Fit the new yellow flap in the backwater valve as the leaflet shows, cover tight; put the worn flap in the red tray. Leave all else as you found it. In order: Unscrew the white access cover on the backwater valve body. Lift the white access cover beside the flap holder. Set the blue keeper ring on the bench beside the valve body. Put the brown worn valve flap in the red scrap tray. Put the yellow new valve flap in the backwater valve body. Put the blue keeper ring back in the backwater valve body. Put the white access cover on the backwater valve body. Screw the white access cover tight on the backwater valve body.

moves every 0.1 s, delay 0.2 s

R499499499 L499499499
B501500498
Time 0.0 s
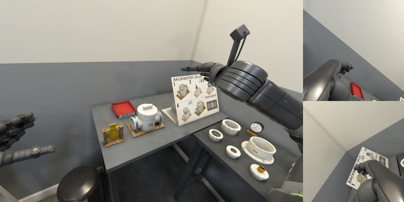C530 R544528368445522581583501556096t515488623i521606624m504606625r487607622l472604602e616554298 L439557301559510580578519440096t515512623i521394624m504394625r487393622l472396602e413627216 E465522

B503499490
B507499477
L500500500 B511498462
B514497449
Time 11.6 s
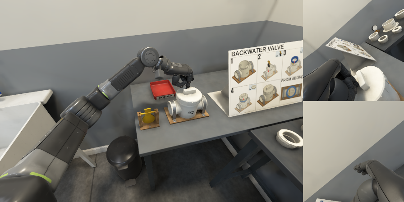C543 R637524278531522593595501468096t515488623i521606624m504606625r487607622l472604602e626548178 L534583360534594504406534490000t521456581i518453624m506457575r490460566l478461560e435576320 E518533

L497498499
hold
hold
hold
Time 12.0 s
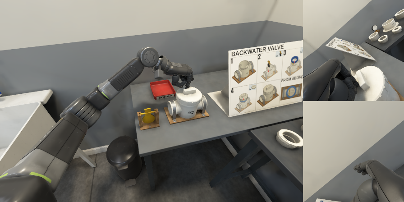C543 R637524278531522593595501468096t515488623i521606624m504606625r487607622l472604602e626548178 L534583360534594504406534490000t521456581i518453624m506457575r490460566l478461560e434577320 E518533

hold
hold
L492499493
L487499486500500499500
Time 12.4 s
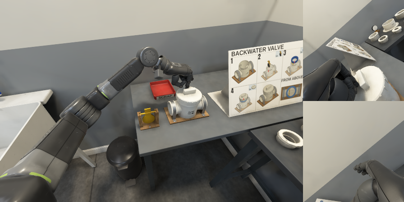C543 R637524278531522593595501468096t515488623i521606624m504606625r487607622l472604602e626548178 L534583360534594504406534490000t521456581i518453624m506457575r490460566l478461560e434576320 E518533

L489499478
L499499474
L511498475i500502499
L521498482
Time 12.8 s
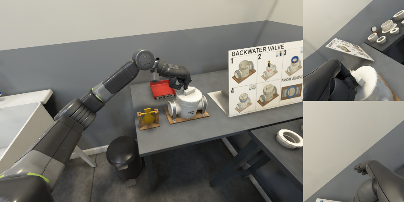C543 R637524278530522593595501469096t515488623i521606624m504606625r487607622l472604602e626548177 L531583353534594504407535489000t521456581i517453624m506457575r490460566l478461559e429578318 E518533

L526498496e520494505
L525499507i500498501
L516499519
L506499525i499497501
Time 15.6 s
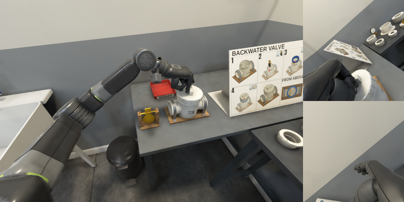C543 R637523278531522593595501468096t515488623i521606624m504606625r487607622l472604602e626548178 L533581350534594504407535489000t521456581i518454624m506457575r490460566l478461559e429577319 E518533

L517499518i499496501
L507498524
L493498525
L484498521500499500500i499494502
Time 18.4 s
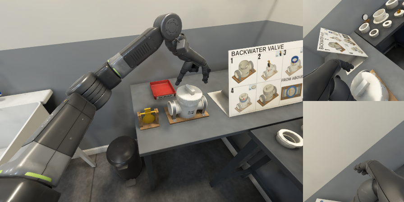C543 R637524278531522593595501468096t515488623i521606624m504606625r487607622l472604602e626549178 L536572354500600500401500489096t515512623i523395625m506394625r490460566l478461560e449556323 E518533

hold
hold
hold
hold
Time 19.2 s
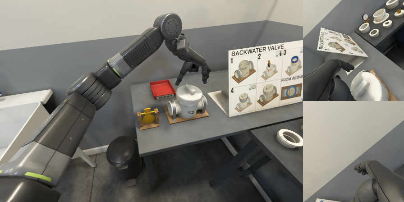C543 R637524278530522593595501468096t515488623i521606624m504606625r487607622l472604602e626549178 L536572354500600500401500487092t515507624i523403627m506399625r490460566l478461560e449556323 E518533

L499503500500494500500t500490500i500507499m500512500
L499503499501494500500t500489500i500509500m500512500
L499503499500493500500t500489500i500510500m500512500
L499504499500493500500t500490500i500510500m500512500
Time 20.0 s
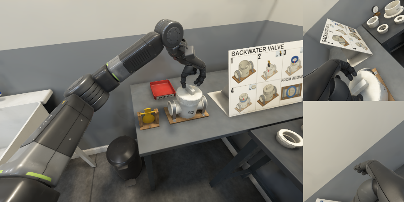C543 R637524278530522593595501468096t515488623i521606624m504606625r487607622l472604602e626549178 L536575354500600500404500471041t515482625i523424626m506428626r490460566l478461560e446558323 E518533

L499504499500494500500i500502499
L499505499500495500500t501495499i500504499m500504499r500500499l501499499
L499507499t500498500i501500500m500501500r501500500l501500500
L499508500t500499500i500499500r500500501
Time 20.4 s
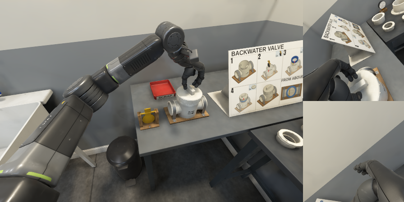C543 R637524278530522593595501468096t515488623i521606624m504606625r487607622l472604602e626549178 L536577354500600500407500462032t515477625i523431625m506430625r490460566l478461559e445558323 E518533

L499508500r500500501
L498507499m500499500
L498505499
L499503499
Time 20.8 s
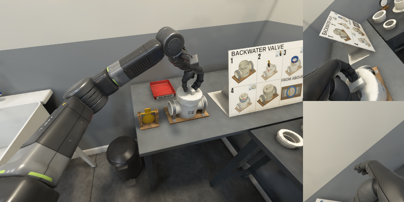C543 R637524278531522593595501468096t515488623i521606624m504606625r487607622l472604602e626549178 L536580354500600500408500461029t515475625i523431625m506431625r490460566l479461560e445560323 E518533

hold
hold
Lt500497500i500502500m500503500
Lt500494500i500504500m500505500
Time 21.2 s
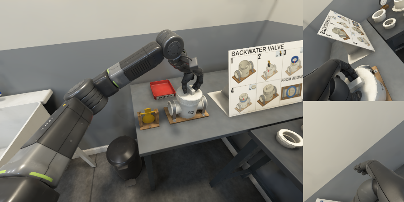C543 R637524278530522593595501468096t515488623i521606624m504606625r487607622l472604602e626549178 L536582354500600500408500461030t515475625i523431625m506431625r490460566l479461560e444561323 E518533

Lm500505500
Lt500495500i500504500m500505500
Lt500496500i500504500m500505500
Lt500495500i500504500m500505500
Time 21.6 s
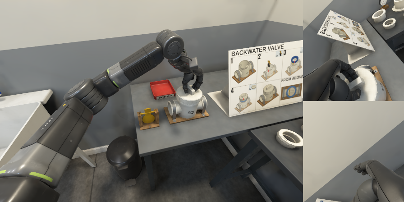C543 R637524278531522593595501468096t515488623i521606624m504606625r487607622l472604602e626549178 L536582354500600500408500461020t515470625i523434625m506436625r490460566l479461560e444561323 E518533

Lt500495500i500504500m500503500
Lt500500499i500504500m500500499
Lt500498499i501500500m500502499
Lt501487496i499504498m500507497r500500498l500499499
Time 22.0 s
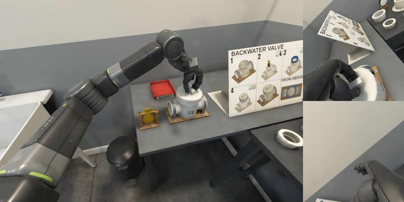C543 R637524278531522593595501468096t515488623i521606624m504606625r487607622l472604602e626549178 L536581354500600500408500461013t515467625i524439625m506439626r490460566l479461560e444561323 E518533

Lt502477492i498509496m500512495r500500497l500500498
Lt503471488i498513495m499515493r500500497l501500497
Lr500500497l501500497
Lr500500497
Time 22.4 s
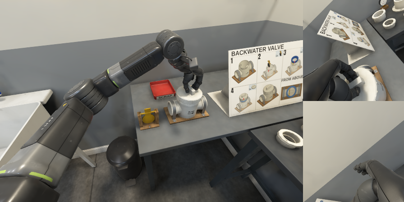C543 R637524278530522593595501468096t515488623i521606624m504606625r487607622l472604602e626549178 L536582354500600500408500461011t516465624i523439625m507440625r490460564l479461558e444561323 E518533

Lr500500497l500500498
Lr500500497l500500498
hold
Lr500499497l500499498
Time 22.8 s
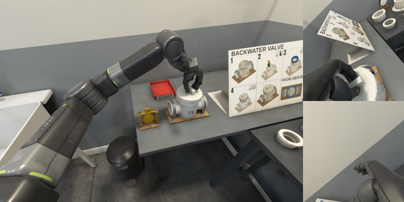C543 R637524278530522593595501468096t515488623i521606624m504606625r487607622l472604602e626549178 L536582354500600500408500461010t516465624i524439625m506440625r490460561l479461555e444561323 E518533

hold
L498495500
L498486500r500499499l500499499
L493477500500498500500
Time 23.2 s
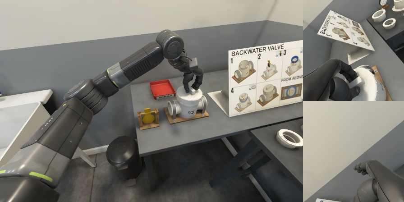C543 R637524278530522593595501468096t515488623i521606624m504606625r487607622l472604602e626549178 L536582354500600500408500461010t516465624i524439625m506440625r490459558l479460553e444561323 E518533

L478472502500493500500e486484500
L461475504500489500500r499499499l500499499e470486499
L447483507501487500500
L442493507500486500500
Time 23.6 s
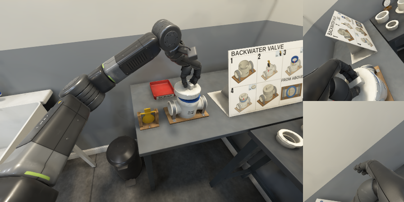C543 R637524278530522593595502468096t515488623i521606624m504606625r487607622l472604602e625549178 L531574355499600500410499456010t516465624i524439625m506440625r490459557l478459552e443558323 E518533

L440500508500486500500
L442508507500486500500
L447521506500485501500
L456533505499484501500
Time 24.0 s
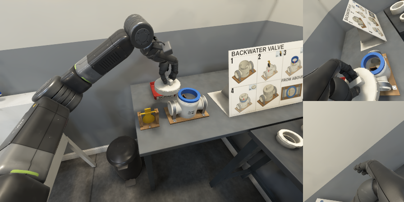C543 R637524278530522593595501469096t515488623i521606624m504606625r487607622l472604602e626549178 L509572358500600501420500440010t516465624i524439625m506440625r490458556l478458551e425557321 E518533

L465545505499483500500e467518485
L476551503500484500500
L485553501500486500500
L492548500500489501500
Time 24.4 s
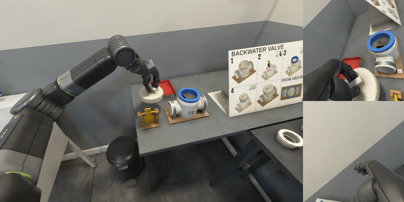C543 R638524278530522593595501468096t515488623i521606624m504606625r487607622l472604602e626548178 L493586360500600500435499424010t516465624i524439625m506440625r490458556l478458551e410563316 E518533

L496538500500492500500
L498527499500495500500
L499518499
L499512499
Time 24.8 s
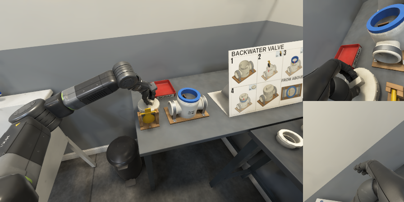C543 R638524278530522593595501468096t515488623i521606624m504606625r487607622l472604602e626548178 L490604361499600499447499415010t516465624i524439625m506440625r490458556l478458551e405571312 E518533

L499507499
L500502499501500500500t501483494i498508497m500509496
L500500499t500497499i500501499m500502499
Lt500501500i500499500m500499500
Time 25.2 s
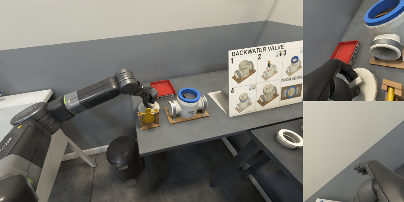C543 R638524278531522593595501468096t515488623i521606624m504606625r487607622l472604602e626548178 L490609360499600499448499415010t516465624i524439625m506440625r490458556l478458551e405574311 E518533

Lt500501500i500499500m500498500
Lt500501500i500498500m500498500
Lt500502500i500497500m500498500
L499499500t500509500i500492500m500494500r500501502l500501502
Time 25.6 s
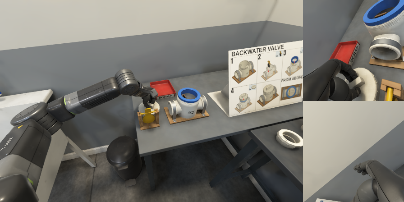C542 R638524278530522593595501468096t515488623i521606624m504606625r487607622l472604602e626549178 L490609361499600500448500415015t516467624i524438625m506438625r490458556l478458551e405574311 E518533

Lm500494500r500501504l501502503
Lt500506500i500497501l501502506
Lr500501506l500501504
Ll500500502
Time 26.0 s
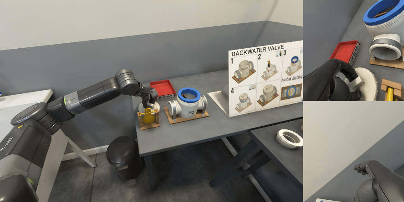C543 R638524278531522593595501468096t515488623i521606624m504606625r487607622l472604602e626548178 L490609361499600500448499415029t515475624i524430625m506432625r490459559l478460554e405574311 E518533

Lr500500504l500500502
Lr500500502
Lr500500502
Ll501500501
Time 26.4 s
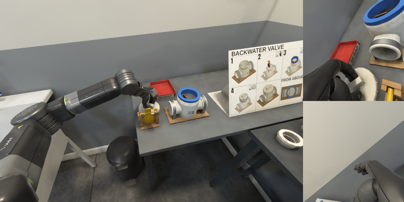C543 R638524278531522593595501468096t515488623i521606624m504606625r487607622l472604602e626548178 L490609361499600500448499415030t515476624i524431626m506431626r490460565l478460558e405574311 E518533

Ll501500501
hold
hold
hold
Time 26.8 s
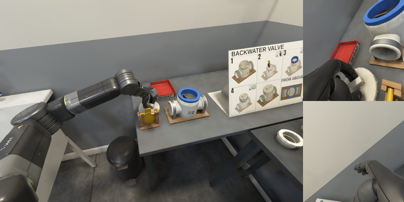C543 R638524278531522593595501468096t515488623i521606624m504606625r487607622l472604602e626548178 L490609361499600500448499415030t515476624i524431626m506431626r490460566l479461559e405574311 E518533

hold
L499492499
L499483499t500502500i500498500m500498500
L500470499500501500500t500507500i500492500m500492500
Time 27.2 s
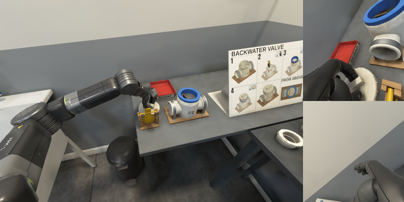C543 R638524278531522593595501468096t515488623i521606624m504606625r487607622l472604602e626549178 L490608361499600500448499415030t515476624i524431626m506431626r490460566l479461559e405574311 E518533

L501461499500502500500t500513500i500487500m500487500e504482506
L504454499500504500500t500516500i500484500m500484500e507478508
L509452498500505500500t500518500i500483500m500483500e511478509
L517453497500507500500t500518500i500483500m500483500
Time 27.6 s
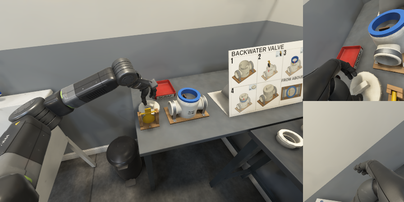C543 R638524278531522593595501468096t515488623i521606624m504606625r487607622l472604602e626548178 L491597360499600500446499416050t515485625i524421626m506421626r490460566l479461559e406570313 E518533

L525457496500507500500t500518499i500486500m500483500
L534466495500507500500t500513498i500490499m500487499
L541475493500506499500i500493498
L545485493500506499500
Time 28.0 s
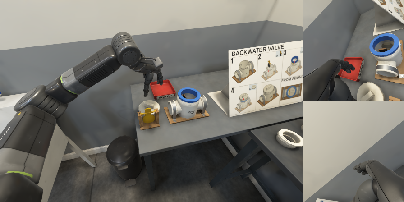C543 R638524278531522593595501468096t515488623i521606624m504606625r487607622l472604602e626549178 L498580359499600500439499421095t515509624i524399626m506398626r490460566l479461559e413562317 E518533

L547492492500506499500m500499500
L548498492500506500500e540493508
L548501492501505500500
L545504493501505500500
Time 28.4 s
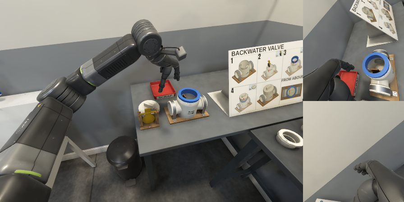C543 R638524278531522593595501468096t515488623i521606624m504606625r487607622l472604602e626549178 L516575356499600499432499426096t515513623i524398625m506394625r490460566l479461559e428558321 E518533

L539508494500505499500
L526509495500504499500
L514510497
L504506499
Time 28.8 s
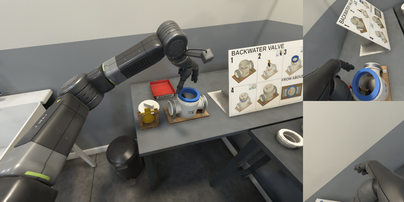C543 R637523278531522593595502468096t515488623i521606624m504606625r487607622l472604602e626549178 L533577354499600500427499431096t515513623i524398625m506394625r490460566l479461559e442557323 E518533

hold
hold
hold
L499499499500501500500
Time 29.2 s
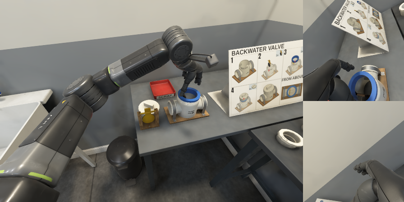C543 R637523278530522593595501469096t515488623i521606624m504606625r487607622l472604602e626549178 L536579354500600500427500432096t515513623i524398625m506394625r490460566l479461559e445558323 E518533

hold
hold
hold
hold
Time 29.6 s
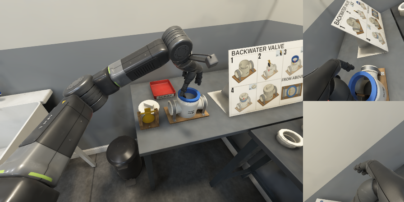C543 R637523278530522593595501468096t515488623i521606624m504606625r487607622l472604602e626549178 L536579353499600500426500432096t515513623i524398625m506394625r490460566l479461559e445558323 E518533

hold
hold
hold
hold
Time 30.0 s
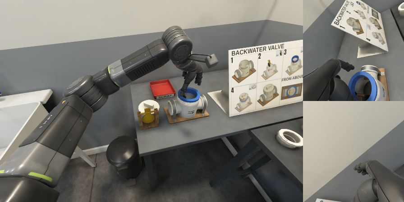C543 R637523278530522593595501468096t515488623i521606624m504606625r487607622l472604602e626549178 L536579353499600500426500432096t515513623i524398625m506394625r490460566l479461559e445558323 E518533

L498504500
L499510500
L499516500
L499517500
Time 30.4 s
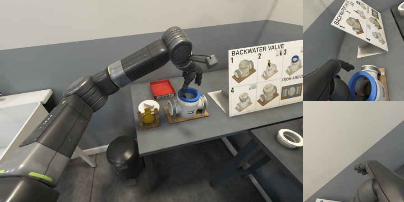C543 R637523278530522593595501468096t515488623i521606624m504606625r487607622l472604602e626549178 L536580354499600500426500432096t515513623i524398625m506394625r490460566l479461559e445558323 E518533

L498515500
L499511499
L499506499
hold
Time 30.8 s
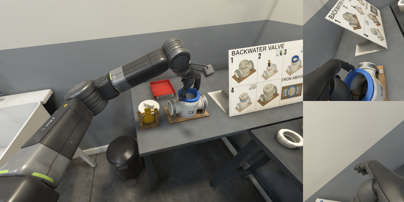C543 R637523278530522593595501468096t515488623i521606624m504606625r487607622l472604602e626549178 L536587354499600500426500433096t515513623i524398625m506394625r490460566l479461559e444562323 E518533

Li500496499
Lt500497501i500498499m500503500
Lt500492502i500499500m500509500
Li500503501m500501501
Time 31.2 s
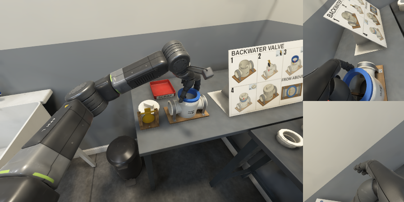C543 R637523278530522593595501468096t515488623i521606624m504606625r487607622l472604602e626549178 L536588354499600500426500433096t515513623i524395625m506394625r490460566l479461559e444563323 E518533

Lt500490503i500510502m500506501r500500499
Lt500478504i499516503m500513501r500500497l500500498
Lt501463502i499522502m500520499
Lt502461501r500500497l501500497
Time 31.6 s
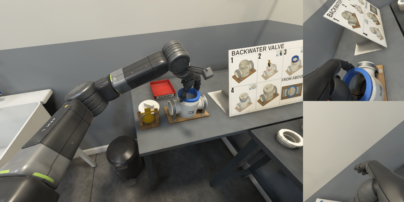C543 R637523278530522593595501468096t515488623i521606624m504606625r487607622l472604602e626549178 L536588354499600500426500432094t515507624i524398625m506398626r490460566l479461559e444563323 E518533

Lt502460502r500500497
Lm500518499l501499498
Lr500500497l500500498
Ll500500498
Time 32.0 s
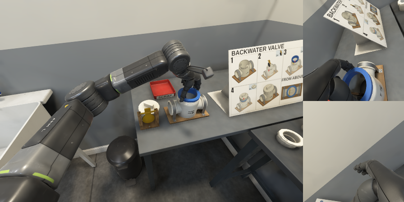C543 R637523278531522593595501468096t515488623i521606624m504606625r487607622l472604602e626549178 L536588354499600500426499432091t515506625i524400625m506399625r490460562l479460556e444563323 E518533

Lr500499497l500500498
hold
L499497499i498519502m500519500r500499498l500499498
L499489500
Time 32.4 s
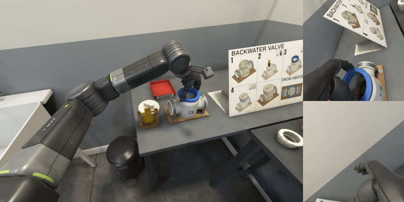C543 R637523278530522593595501468096t515488623i521606624m504606625r487607622l472604602e626549178 L536588354499600500426499432091t515506625i524400625m506400625r490459558l479460553e444563323 E518533

L500479498t502462501r500499498e502487500
L504467493501502499500e506480500
L511464484501505499500
L521472472500507500500r499498499l500499499
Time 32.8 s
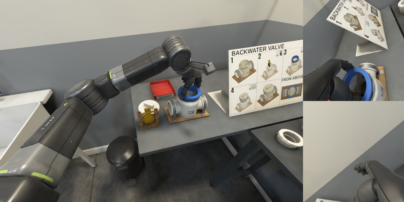C543 R637524278530522593595502468096t515488623i521606624m504606625r487607622l472604602e626549178 L536583354499600500426499433091t515506625i524400625m506400625r490459557l478459552e445562323 E518533

L529486462500508500500
L533499458500509500500
L531511459500509500500
L526526465500510500500
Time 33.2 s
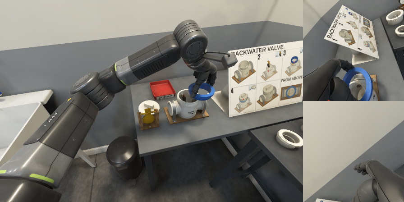C542 R637524278531522593595502468096t515488623i521606624m504606625r487607622l472604602e626548178 L546575342500600501420500440091t516506625i524400625m506400625r490457556l478458551e451556323 E518533

L520539473500510500500e511521498
L513548482500510500500e504526498
L508550488500509500500e500528498
L504549493500509500500e497529497
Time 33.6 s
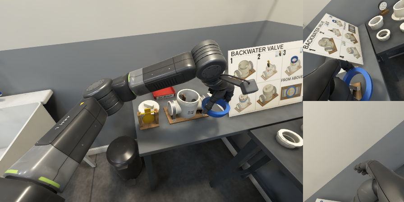C543 R637524278530522593595501468096t515488623i521606624m504606625r487607622l472604602e626549178 L555586330499600501413500451091t516506625i524400625m506400625r489457556l478458551e459560322 E518533

L501545496500507500500e496526496
L500534499500505499500
L499525499t500462502
L499517499
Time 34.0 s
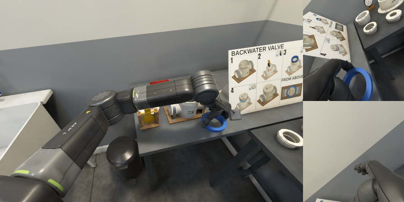C543 R637524278530522593595502468096t515488623i521606624m504606625r487607622l472604602e626549178 L557605327499600501408499461091t516506625i524400625m506400625r489457556l478458551e458571320 E518533

L499512499500500500500
L499506500
L499502500t500475503i499512502m500512500
Lt500494501i500503500m500503500
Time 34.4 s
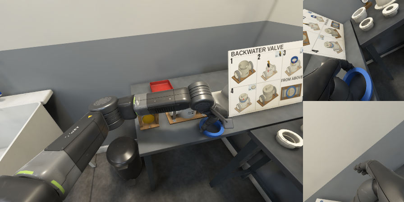C542 R637524278531522593595501468096t515488623i521606624m504606625r487607622l472604602e626549178 L558612327499600501407500462091t515506625i524400625m506400625r489457556l478458551e457576319 E518533

Lt500501500i500499500m500499500
Lt500501500i500499500m500499500
L499499499t500501500i500498501m500498501
Lt500501499m500498500
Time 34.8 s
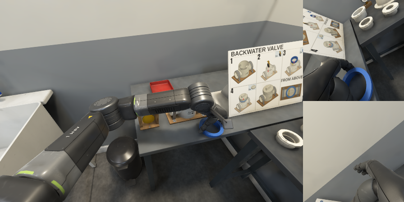C542 R637524278530522593595501468096t515488623i521606624m504606625r487607622l472604602e626549178 L558613327499600501407500462095t515508624i524398625m506398625r489457556l478458551e457577319 E518533

Lt500501500i500498500m500497500
hold
hold
Lt500501500i499498499m500499500r500501502l500501501
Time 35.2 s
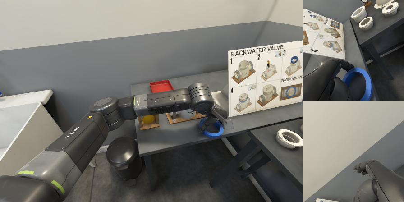C542 R637524278530522593595501468096t515488623i521606624m504606625r487607622l472604602e626549178 L558613327499600501407500462096t515510624i524396625m506395625r489457556l478458551e457577319 E518533

Lr500502506l501502505
Lt500501500r500502504l501502504
Li500498499
Lr500500502l500500502
